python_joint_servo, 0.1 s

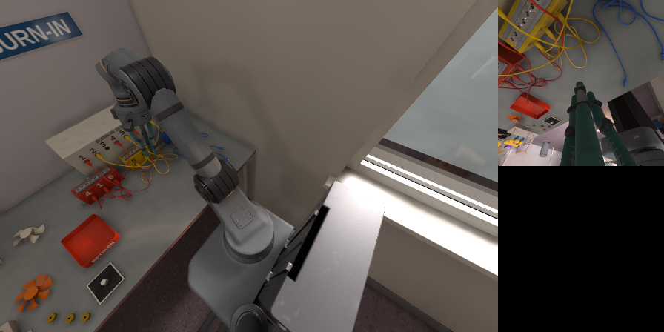R joints 18 -11 30 81 -17 93 -38, 578 -35 175, -11 20 -97, 1 -98 -20, 24. Torso joints 703. Base. Camera -18 110 727, 33 -47 -82, -82 -58 0
arm.servo_j([0.307, -0.192, 0.524, 1.405, -0.295, 1.618, -0.670])
arm.gripper.move(0.024)
torso.move(0.703)
base.move(0.000, 0.000, 0.000)

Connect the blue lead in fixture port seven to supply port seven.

arm.servo_j([0.339, -0.229, 0.497, 1.467, -0.331, 1.588, -0.845])
